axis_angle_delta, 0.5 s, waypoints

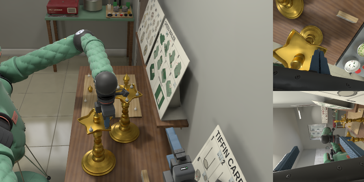R 625 -750 534, 15 99 7, 17 4 -99, 110. L 542 -373 300, 0 1 -100, -5 -100 -1, 1. Camera 338 -1176 1087, 31 74 -59, 94 -34 5

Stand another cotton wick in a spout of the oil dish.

right position: 0.0 0.0 0.0
left position: 0.1 0.0 0.0; gripper: 1.4
